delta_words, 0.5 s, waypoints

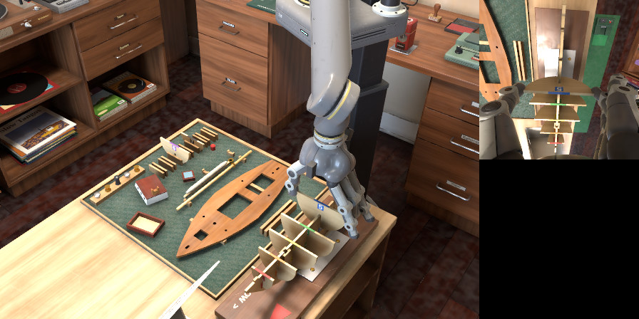R 164 817 813, 0 100 -1, 77 -1 -64, 126, tips 0 -77 176, 30 102 174, 0 73 178, -30 99 175. Base. Camera 1806, -2 64 76, 100 2 0

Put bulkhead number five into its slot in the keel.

R right 1 down 28 tipnear 1 tipleft 1 close 14t500509502i500506496m500486502r500500500 B500500500
